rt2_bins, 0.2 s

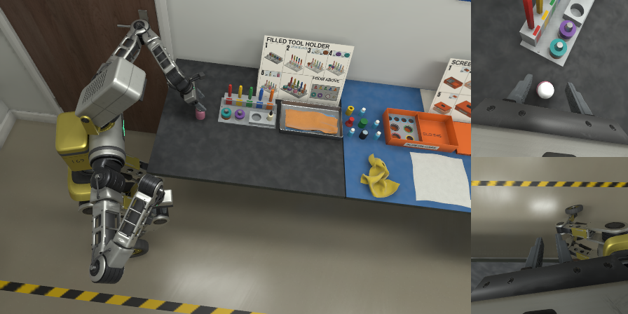R 208 -326 182, 0 0 -100, -100 7 0, 25. L 441 194 107, 51 -3 -86, -5 -100 0, 66. Base. Camera 317 -815 1387, 15 48 -87, 98 -20 6

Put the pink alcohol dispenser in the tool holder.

0 128 128 128 128 128 128 198 122 129 118 128 129 128 102 128 128 128
